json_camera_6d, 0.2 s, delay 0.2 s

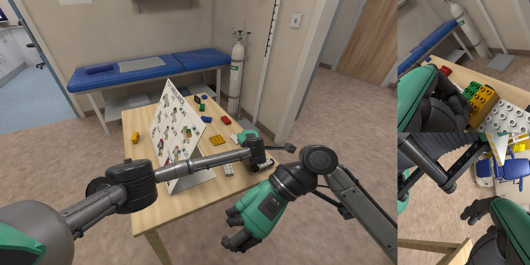R 93 212 392, -33 52 79, -60 53 -60, 76, tips 15 1 124, 24 92 125, 6 92 125, -10 40 66, -21 39 60. L 214 64 692, 16 53 83, -6 85 -52, 0, tips 21 -44 80, 17 -48 125, 6 -44 75, -10 -40 66, -22 -39 60. Base. Head 20 32. Camera 558, -5 -78 -63
{"right": {"position": [0.093, 0.212, 0.392], "rotation": [0.726, 0.674, -0.137, -0.602, 0.525, -0.602], "gripper": 0.076, "thumb": [0.015, 0.001, 0.124], "index": [0.024, 0.092, 0.125], "middle": [0.006, 0.092, 0.125], "ring": [-0.010, 0.040, 0.066], "little": [-0.021, 0.039, 0.060]}, "left": {"position": [0.214, 0.064, 0.692], "rotation": [0.985, -0.032, -0.171, -0.064, 0.849, -0.524], "gripper": 0.000, "thumb": [0.021, -0.044, 0.080], "index": [0.017, -0.048, 0.125], "middle": [0.006, -0.044, 0.075], "ring": [-0.010, -0.040, 0.066], "little": [-0.022, -0.039, 0.060]}, "base": [0.000, 0.000, 0.000], "head": [0.349, 0.550]}

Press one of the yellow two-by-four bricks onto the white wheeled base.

{"right": {"position": [0.093, 0.212, 0.391], "rotation": [0.726, 0.674, -0.136, -0.601, 0.526, -0.601], "gripper": 0.076, "thumb": [0.015, 0.001, 0.124], "index": [0.024, 0.092, 0.125], "middle": [0.006, 0.092, 0.125], "ring": [-0.010, 0.040, 0.066], "little": [-0.021, 0.040, 0.059]}, "left": {"position": [0.212, 0.036, 0.670], "rotation": [0.985, -0.031, -0.171, -0.064, 0.849, -0.525], "gripper": 0.000, "thumb": [0.021, -0.044, 0.080], "index": [0.017, -0.048, 0.125], "middle": [0.007, -0.044, 0.075], "ring": [-0.010, -0.040, 0.066], "little": [-0.022, -0.038, 0.060]}, "base": [0.000, 0.000, 0.000], "head": [0.347, 0.552]}
